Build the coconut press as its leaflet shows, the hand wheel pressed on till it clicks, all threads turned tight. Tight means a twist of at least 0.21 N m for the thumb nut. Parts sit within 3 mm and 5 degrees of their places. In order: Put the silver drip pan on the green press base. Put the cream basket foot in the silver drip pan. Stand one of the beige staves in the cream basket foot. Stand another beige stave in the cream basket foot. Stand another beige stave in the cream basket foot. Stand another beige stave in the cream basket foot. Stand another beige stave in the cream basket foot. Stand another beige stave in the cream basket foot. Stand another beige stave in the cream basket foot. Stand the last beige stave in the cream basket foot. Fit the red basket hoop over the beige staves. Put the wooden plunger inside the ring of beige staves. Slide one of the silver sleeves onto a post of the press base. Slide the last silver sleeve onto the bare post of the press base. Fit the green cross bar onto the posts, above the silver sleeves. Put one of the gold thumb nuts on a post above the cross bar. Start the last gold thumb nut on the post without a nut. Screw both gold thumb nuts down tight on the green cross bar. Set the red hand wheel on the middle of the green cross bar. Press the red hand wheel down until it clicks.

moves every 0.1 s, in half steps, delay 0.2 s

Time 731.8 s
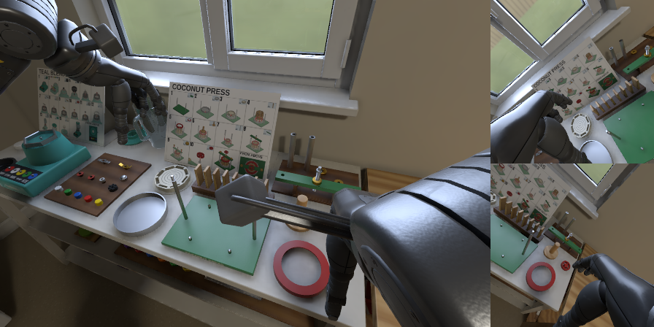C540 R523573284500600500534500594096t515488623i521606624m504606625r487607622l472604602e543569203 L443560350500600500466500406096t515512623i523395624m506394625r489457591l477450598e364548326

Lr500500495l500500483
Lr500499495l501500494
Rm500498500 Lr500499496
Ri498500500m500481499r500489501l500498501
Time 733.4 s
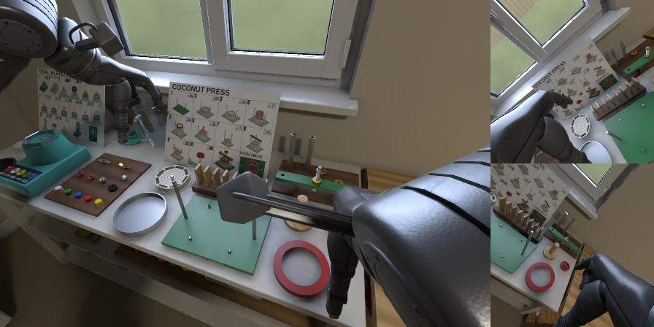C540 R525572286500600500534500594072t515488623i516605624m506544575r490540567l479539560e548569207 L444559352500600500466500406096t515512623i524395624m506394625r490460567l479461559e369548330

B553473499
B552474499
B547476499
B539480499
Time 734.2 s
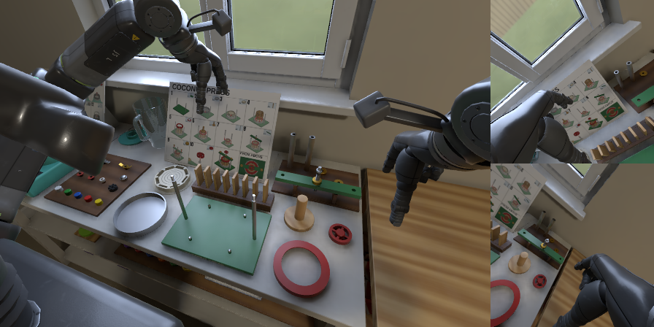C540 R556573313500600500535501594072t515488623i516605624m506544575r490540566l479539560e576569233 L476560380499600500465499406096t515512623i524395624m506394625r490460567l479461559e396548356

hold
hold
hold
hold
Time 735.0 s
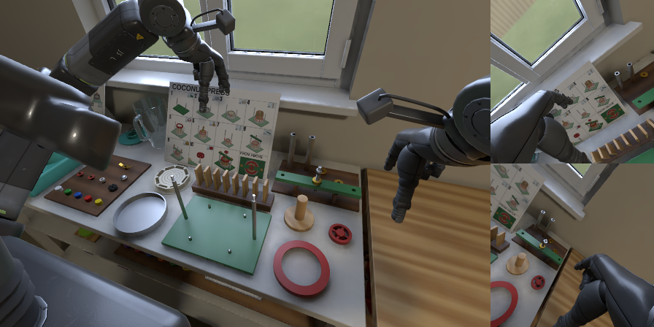C540 R555573313500600500535500594072t515488623i516605624m506544575r490540566l479539560e576569233 L475560379500600500465500406096t515512623i524395624m506394625r490460567l479461559e397548356

hold
L499500496498500498500
L503502493495502495500
L508504489493502491500e496504503
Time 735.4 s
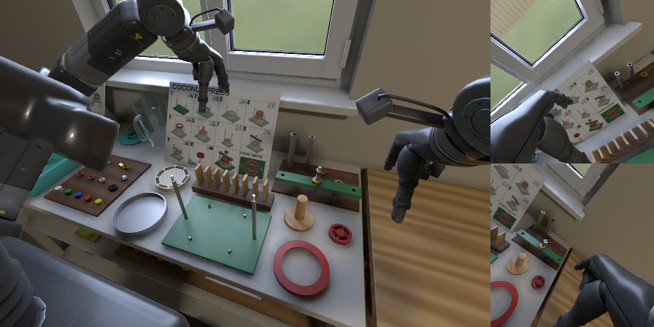C540 R555573313500600500535500594072t515488623i516605624m506544575r490540566l479539560e576569233 L475560380500600500465500406096t515512623i524395624m506394625r490460567l479461559e397548356

L512508484488502488500e494500503
L517510477483504484500e492506503
L522512472479504479500e488506504
L527510464472504476500e486510504
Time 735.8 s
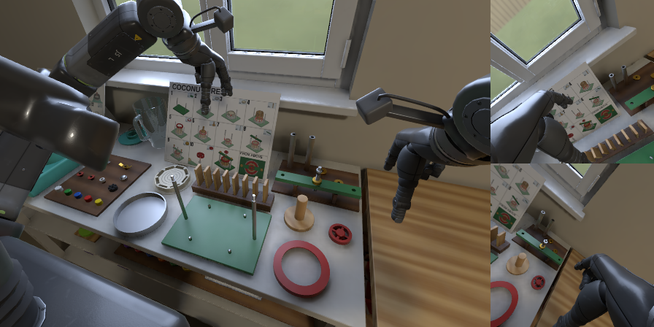C540 R555573313500600500535500594072t515488623i516605624m506544575r490540566l479539560e576569233 L478561377507600493464495407096t515512623i524395624m506394625r490460567l479461559e395549356

L528508457468502473500e489514506
L529506451461500469500e483518507
L530500445454498466500e479514505
L529494439446498466500e477516506
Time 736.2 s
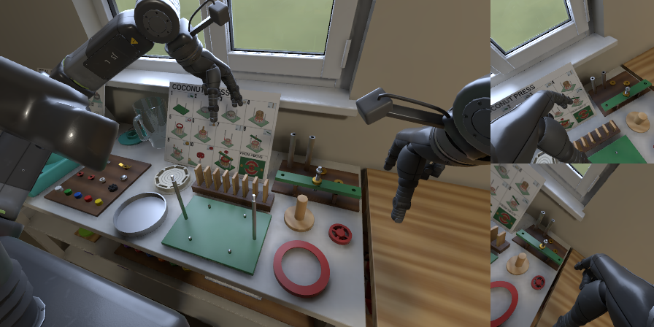C540 R555573313500600500535500594072t515488623i516605624m506544575r490540566l479539560e575569233 L485564368524593472460483410096t515512623i524395624m506394625r490460567l479461559e392552357

L527484437438496465500e477516506
L525472438430492464500e475520506
L521458440424488465500e475524506
L514444445416486466500e475524506
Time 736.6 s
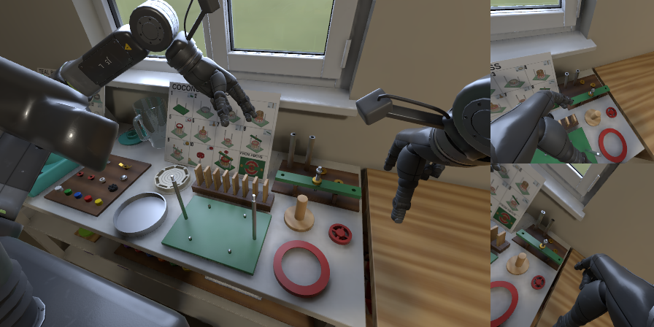C540 R555573313500600500535500594072t515488623i516605624m506544575r490540566l479539560e576569233 L493561354545566440455459421096t515512623i524395624m506394625r490460567l479461559e387555358

L508434456410484467500e470524504
L502426475402480470500e466524503
L497416490397480473500e466522501
L492416511389478476500e468522501
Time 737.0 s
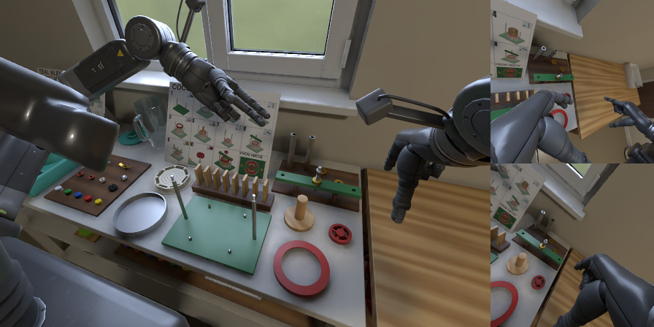C540 R555572313500600500535500594072t515488623i516605624m506544575r490540566l479539560e575569233 L497544343564500424448427456096t515512623i524395624m506394625r490460567l479461559e381559359

L485418533386478479500e465522499
L478426554380478482500e461524498
L473442575379478486500e465522497
L467462592375476489500e465518495
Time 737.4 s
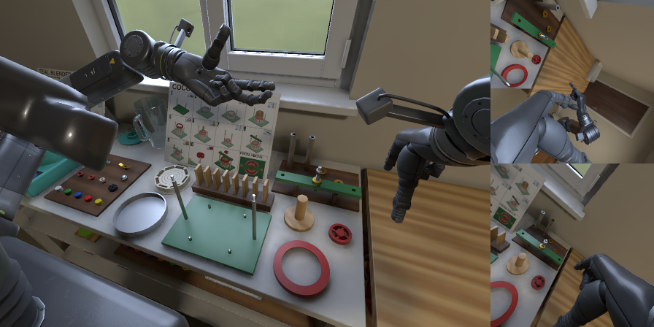C540 R555573313500600500535500594072t515488623i516605624m506544575r490540566l479539560e575569233 L496527348570445454440420505096t515512623i524395624m506394625r490460566l479461559e373563359

L463484601373474491500e460514492
L459514603375474492500e462514492
L455542604375474492500e460514490
L450572597376472494500e462516490
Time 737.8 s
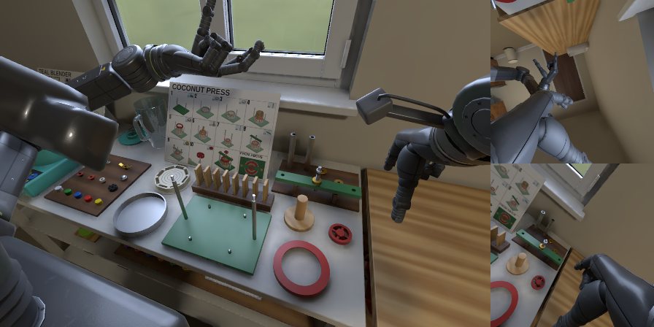C540 R555573313500600500535500594072t515488623i516605624m506544575r490540566l479539560e575569233 L489521371566431529429454554096t515512623i524395624m506394625r490460566l479461559e365566357

L446592585378470498500
L441614567383470501500
L436626548385466503500
L431634525391464504500
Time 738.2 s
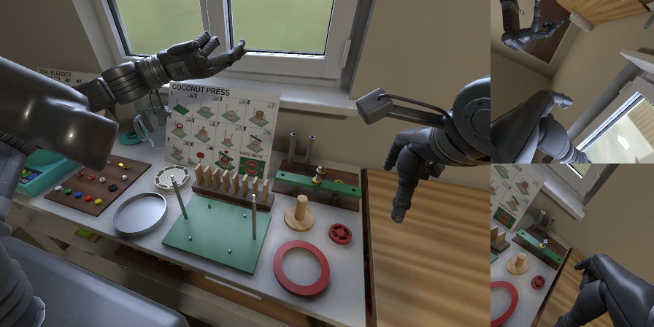C540 R555573313500600500535500594072t515488623i516605624m506544575r490540566l479539560e576569233 L479540393553483583417509554096t515512623i524395624m506394625r490460566l479461559e357568354

L428636505396464508500
L427630487402464511500
L426622469411464513500
L426610454418466516500
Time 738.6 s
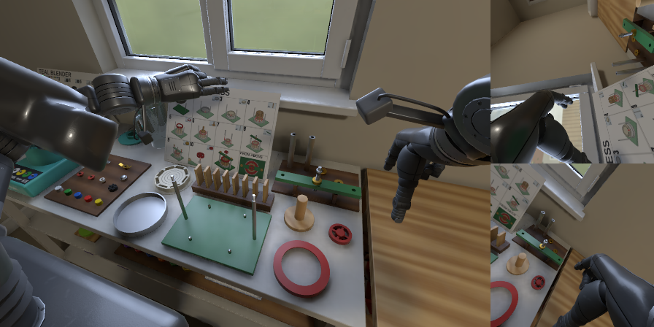C540 R555573313500600500535500594072t515488623i516605624m506544575r490540566l479539560e576569233 L461574396527559576406533507096t515512623i524395624m506394625r490460566l479461559e350570351

L429594448426468517500
L433580441434468518500
L436566439442472519500
L442552440448476518500
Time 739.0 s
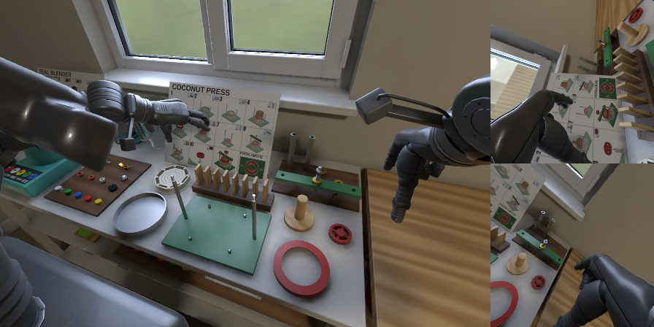C540 R555573313500600500535500594072t515488623i516605624m506544575r490540566l479539560e576569233 L446597384503593537406515469096t515512623i524395624m506394625r490460566l479461559e345571348

L447542445456480519500
L454532450464484518500
L461524457470486515500
L471516466475488512500
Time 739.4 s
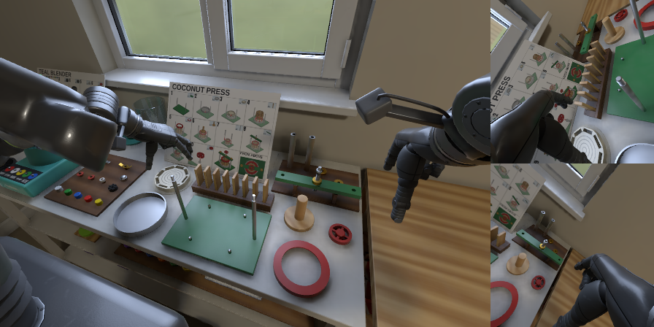C540 R555573313500600500535500594072t515488623i516605624m506544575r490540566l479539560e576569233 L435607373489599507411493455096t515512623i524395624m506394625r490460566l479461559e342572346

L478510475483492509500
L485504484491496505500
L493500491496498503500
L497498496
